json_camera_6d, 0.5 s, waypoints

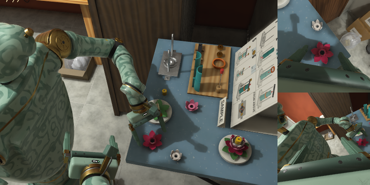R -130 124 824, -21 -54 81, 94 13 32, 110. L 49 166 1186, 33 87 37, -87 44 -24, 101. Camera 1946, -7 -60 -80
{"right": {"position": [-0.130, 0.124, 0.824], "rotation": [0.281, -0.830, -0.481, 0.938, 0.130, 0.323], "gripper": 0.110}, "left": {"position": [0.049, 0.166, 1.186], "rotation": [0.372, 0.238, -0.897, -0.866, 0.436, -0.244], "gripper": 0.101}}

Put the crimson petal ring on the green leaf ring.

{"right": {"position": [-0.130, 0.124, 0.824], "rotation": [0.281, -0.830, -0.482, 0.938, 0.130, 0.323], "gripper": 0.110}, "left": {"position": [0.052, 0.185, 1.211], "rotation": [0.374, 0.245, -0.894, -0.867, 0.436, -0.243], "gripper": 0.101}}
